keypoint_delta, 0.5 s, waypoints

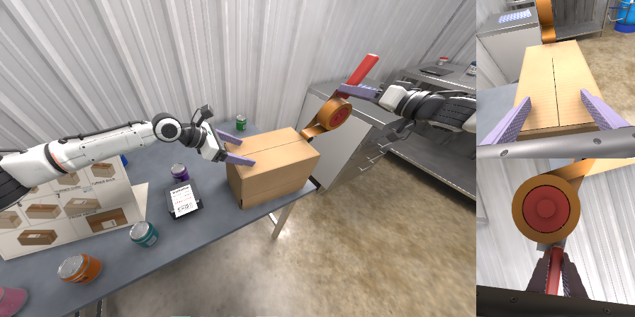R 361 220 539, -42 16 89, -85 -41 -33, 22. L 22 375 399, 75 59 29, 36 0 -93, 100. Base. Head 0 46. Camera 1365, 0 71 70, 100 0 0

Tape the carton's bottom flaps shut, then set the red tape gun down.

R478484492486490495521511509 L500510500496506496497508496 B500500500
